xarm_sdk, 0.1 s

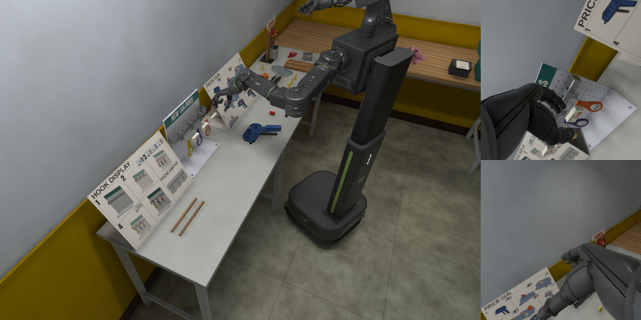R 432 -7 553, 28 79 -54, 93 -37 -8, 81, tips 13 -10 103, 18 89 104, 3 90 105, -11 90 102, -24 88 86. L 347 606 277, -10 40 -91, -89 -45 -10, 34, tips 12 -16 104, 20 -62 105, 5 -63 105, -8 -34 55, -18 -33 50. Base. Camera -675 1319 1154, 55 -45 -70, -63 -77 0
right.set_servo_cartesian([432.0, -6.9, 553.4, -172.1, -56.7, 61.5])
right.set_gripper_position(850)
right.move_thumb(12.5, -10.4, 103.3)
right.move_index(17.8, 89.0, 104.3)
right.move_middle(3.3, 89.6, 105.3)
right.move_ring(-10.6, 89.9, 102.2)
right.move_little(-23.7, 87.8, 85.8)
left.set_servo_cartesian([346.8, 606.0, 277.1, -173.7, 23.7, -60.8])
left.set_gripper_position(355)
left.move_thumb(12.0, -16.3, 104.0)
left.move_index(19.6, -62.3, 105.1)
left.move_middle(5.5, -62.8, 105.2)
left.move_ring(-8.4, -33.6, 55.5)
left.move_little(-18.1, -33.2, 50.2)
base.move(0.0, 0.0, 0.0)

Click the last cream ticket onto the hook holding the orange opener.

right.set_servo_cartesian([431.6, -7.1, 553.6, -172.1, -56.8, 61.5])
left.set_servo_cartesian([340.8, 603.1, 278.5, -173.7, 23.7, -60.8])
left.set_gripper_position(500)
left.move_thumb(13.0, -7.3, 104.0)
left.move_index(19.6, -71.3, 105.1)
left.move_middle(5.5, -71.8, 105.2)
left.move_little(-17.7, -33.4, 50.1)
base.move(0.0, -0.1, 0.0)
